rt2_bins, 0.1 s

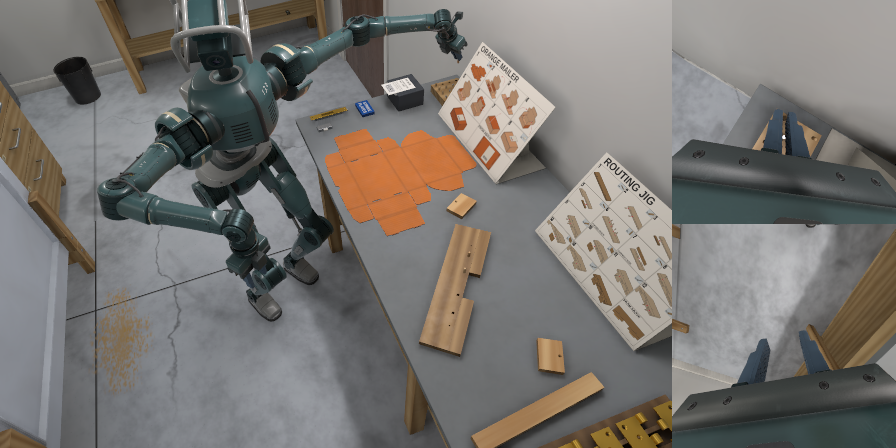R 471 -350 148, 0 -1 -100, -15 99 0, 41. L 321 852 141, 10 49 -87, 98 -19 1, 6. Base. Camera 1165 -683 1176, -48 44 -76, 74 66 -8

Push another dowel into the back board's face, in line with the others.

0 128 128 128 128 128 128 160 128 128 139 128 128 128 254 128 128 128
